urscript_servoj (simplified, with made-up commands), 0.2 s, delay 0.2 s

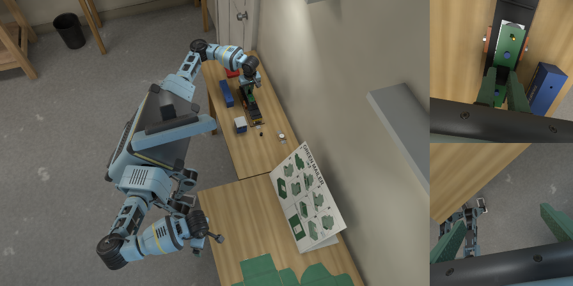R joints 42 113 12 119 121 -98 31, 349 -421 270, 0 0 -100, 0 -100 0, 110. L joints 85 87 -47 112 91 -97 -39, 408 489 108, 0 0 -100, -89 -45 -1, 17. Torso joints 351. Base. Camera 535 -773 1645, -14 50 -86, 98 20 -4
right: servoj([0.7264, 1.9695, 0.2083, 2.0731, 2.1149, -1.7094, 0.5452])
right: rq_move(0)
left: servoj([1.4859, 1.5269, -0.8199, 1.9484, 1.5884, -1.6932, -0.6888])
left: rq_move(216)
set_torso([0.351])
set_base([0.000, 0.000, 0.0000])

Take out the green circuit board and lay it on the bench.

right: servoj([0.7252, 1.9703, 0.2088, 2.0729, 2.1150, -1.7088, 0.5451])
left: servoj([1.5791, 1.4760, -0.7276, 1.9128, 1.6265, -1.8771, -0.6770])
left: rq_move(255)
set_base([0.000, 0.000, 0.0001])
